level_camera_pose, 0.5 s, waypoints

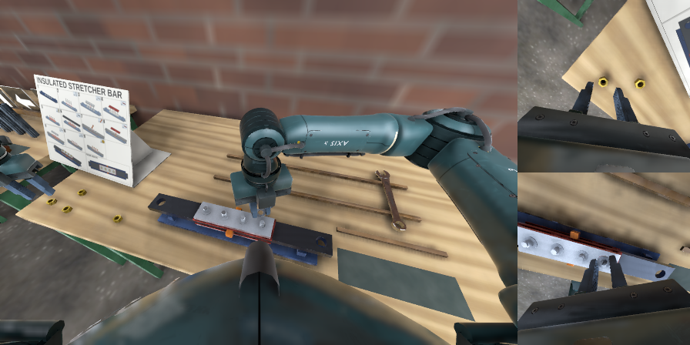R 5 353 219, 0 100 0, 97 0 25, 21. L -643 404 309, 0 100 0, 95 0 30, 38. Base. Head 0 46. Camera 454, 0 72 70, 100 0 0
R501588305500600500597500525021 L339601327500600500595500530038 B500500500 E500500

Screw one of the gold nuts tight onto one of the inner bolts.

R502591301500600500597500525002 L339606327
